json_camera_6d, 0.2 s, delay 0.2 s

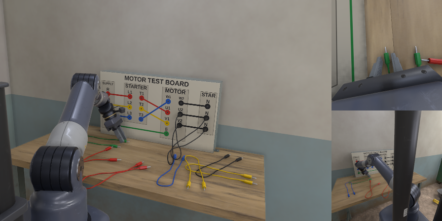R -217 144 1346, 44 88 15, -15 24 -96, 28. Base. Camera 503, 5 -97 -25
{"arm": {"position": [-0.217, 0.144, 1.346], "rotation": [0.883, -0.405, -0.236, -0.147, 0.240, -0.960], "gripper": 0.028}, "base": [0.000, 0.000, 0.000]}

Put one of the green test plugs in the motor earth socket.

{"arm": {"position": [-0.217, 0.143, 1.347], "rotation": [0.883, -0.405, -0.237, -0.147, 0.240, -0.959], "gripper": 0.000}, "base": [0.000, 0.000, 0.000]}
